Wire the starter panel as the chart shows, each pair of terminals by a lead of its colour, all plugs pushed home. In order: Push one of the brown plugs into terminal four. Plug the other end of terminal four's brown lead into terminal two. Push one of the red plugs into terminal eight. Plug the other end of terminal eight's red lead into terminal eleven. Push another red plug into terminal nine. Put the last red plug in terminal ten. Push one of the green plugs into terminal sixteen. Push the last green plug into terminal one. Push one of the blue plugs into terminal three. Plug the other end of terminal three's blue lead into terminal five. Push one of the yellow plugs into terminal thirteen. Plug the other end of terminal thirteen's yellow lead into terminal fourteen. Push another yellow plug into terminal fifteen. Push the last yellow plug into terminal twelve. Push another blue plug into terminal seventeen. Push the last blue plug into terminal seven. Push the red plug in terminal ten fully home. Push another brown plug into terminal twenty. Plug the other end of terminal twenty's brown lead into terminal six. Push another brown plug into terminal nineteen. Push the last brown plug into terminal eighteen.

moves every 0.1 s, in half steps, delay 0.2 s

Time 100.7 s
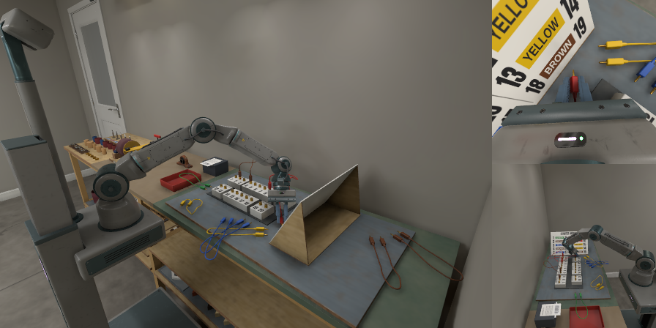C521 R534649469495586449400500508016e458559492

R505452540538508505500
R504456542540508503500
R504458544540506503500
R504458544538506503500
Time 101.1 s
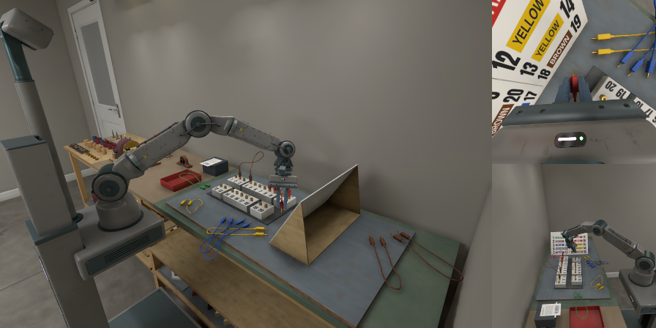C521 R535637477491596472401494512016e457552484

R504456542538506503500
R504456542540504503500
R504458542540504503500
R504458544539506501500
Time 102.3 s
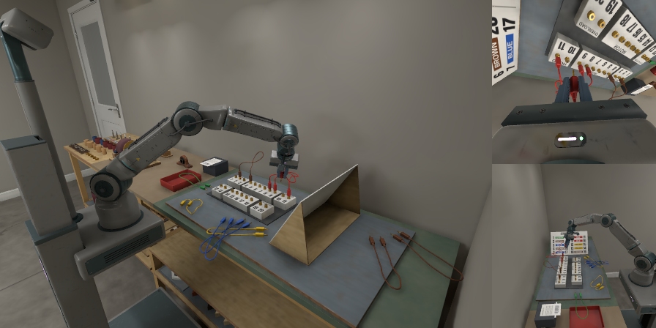C521 R539617503502585552403489522016e453542462

R509516529523526481500
R510524525521526480500
R509540521519524482500
R506554516516520485500
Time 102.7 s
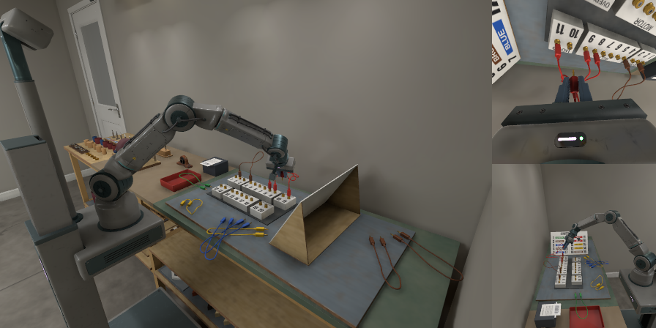C521 R541620510523573564407497538016e449538456

R504554509508512492500
R501546504
R500534502
R500522500
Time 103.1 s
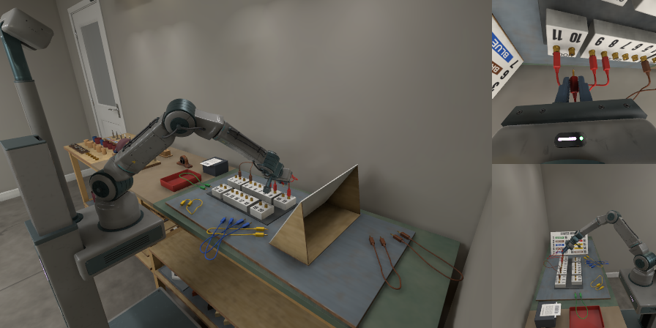C521 R542630512535567566412500547016e452542450

R500512500
R500508500
R500506500
hold
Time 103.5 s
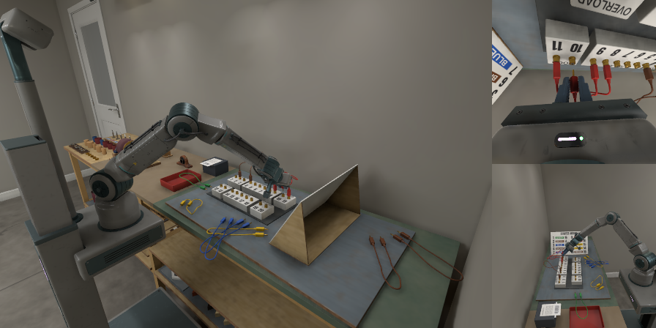C521 R542634512534567566411500546016e453544450

R498502500
hold
R500500500
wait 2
R500504498495500503500
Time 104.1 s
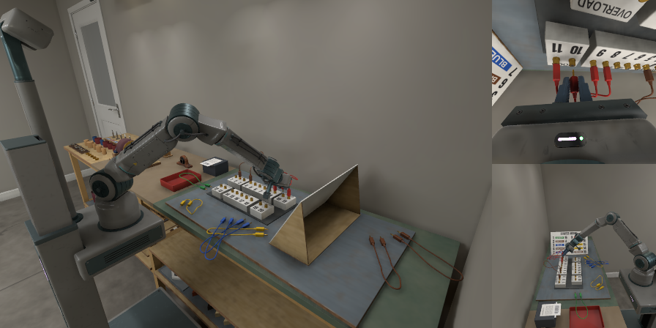C521 R542635512534567566411500547016e453544450

R501508496490500506500
R502510500491500504500
R500510500
R500512498
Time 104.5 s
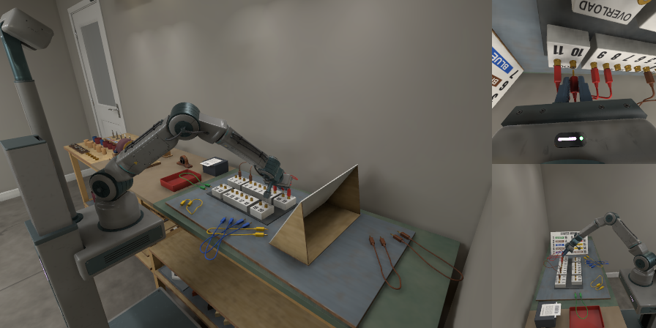C521 R542636512533571563411500546016e454544453

R498512500
hold
hold
hold
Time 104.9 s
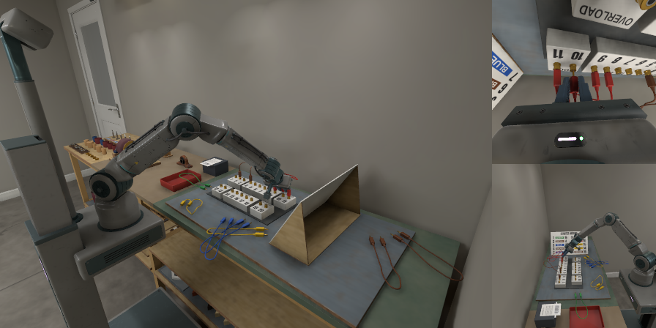C521 R542638512533571562411500546016e454545453

R500512500
R498522500
R498526500e509512504
R498526500
R498530500
